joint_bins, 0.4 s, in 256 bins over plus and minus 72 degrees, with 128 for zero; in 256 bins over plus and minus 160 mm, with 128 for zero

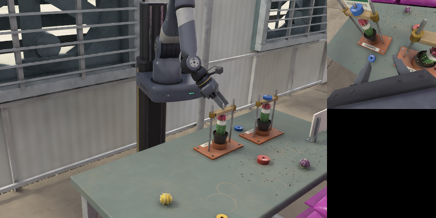R joints 4 37 117 88 37 38, 458 105 133, 37 57 -73, 84 -53 1, 60. Torso joints 528. Camera 1603 -618 646, -86 34 -38, 36 93 3

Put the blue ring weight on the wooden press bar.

103 143 138 201 125 83 138 128
